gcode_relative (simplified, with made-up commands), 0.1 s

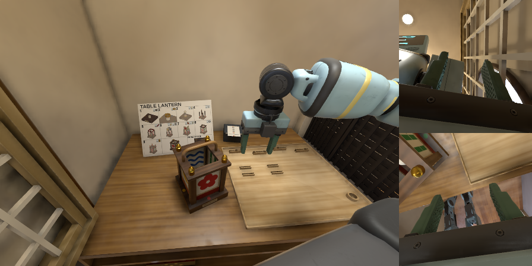R 384 -300 1150, -1 0 -100, -34 -94 1, 70. L 118 266 1051, 48 5 88, 4 100 -7, 52. Base. Camera 102 -26 1456, 78 -25 -57, -30 -95 0

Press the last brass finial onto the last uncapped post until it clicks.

M2
